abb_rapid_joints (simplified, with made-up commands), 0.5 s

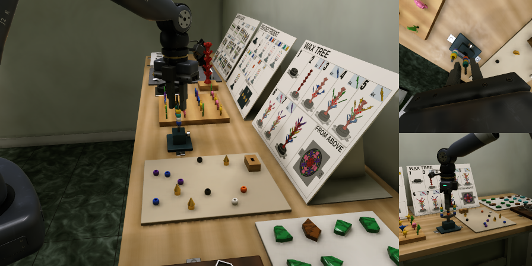R joints -7 44 74 0 63 -16, 572 65 120, 0 0 -100, 40 -92 0, 24. Torso joints 546. Base. Camera 102 -608 420, 57 70 -43, 77 -63 -1
MoveAbsJ [-7.2,43.8,73.5,0.0,62.7,-16.1], v10, fine, tool0;
g_MoveTo 24.3;
Set_torso [546.3];
Set_base [0.0,0.0,0.0];

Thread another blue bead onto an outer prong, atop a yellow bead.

MoveAbsJ [-4.2,36.2,78.9,0.0,65.0,-19.1], v150, fine, tool0;
Set_base [0.2,0.0,0.0];
